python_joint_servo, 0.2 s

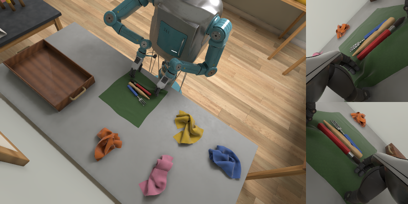R joints 55 36 -100 128 5 -91 98, 345 -104 815, 1 0 -100, 100 0 1, 53, tips 15 13 124, 21 81 125, 4 81 125. L joints -2 14 -36 128 -17 -83 37, 352 111 815, 1 0 -100, -100 0 -1, 54, tips 14 -12 124, 21 -81 125, 4 -81 125. Torso joints 325. Base. Camera 949 357 1792, -44 -20 -87, -60 79 12
right.servo_j([0.963, 0.635, -1.739, 2.241, 0.093, -1.580, 1.706])
right.gripper.move(0.053)
right.move_thumb(0.015, 0.013, 0.124)
right.move_index(0.021, 0.081, 0.125)
right.move_middle(0.004, 0.081, 0.125)
left.servo_j([-0.036, 0.243, -0.625, 2.232, -0.293, -1.443, 0.648])
left.gripper.move(0.054)
left.move_thumb(0.014, -0.012, 0.124)
left.move_index(0.021, -0.081, 0.125)
left.move_middle(0.004, -0.081, 0.125)
torso.move(0.325)
base.move(0.000, 0.000, 0.000)

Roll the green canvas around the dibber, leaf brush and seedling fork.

right.servo_j([0.957, 0.632, -1.745, 2.230, 0.079, -1.575, 1.710])
right.gripper.move(0.043)
right.move_thumb(0.016, 0.022, 0.124)
right.move_index(0.021, 0.075, 0.125)
right.move_middle(0.004, 0.078, 0.125)
left.servo_j([-0.040, 0.245, -0.627, 2.222, -0.300, -1.430, 0.653])
left.gripper.move(0.045)
left.move_thumb(0.015, -0.020, 0.124)
left.move_index(0.021, -0.076, 0.125)
left.move_middle(0.004, -0.079, 0.125)
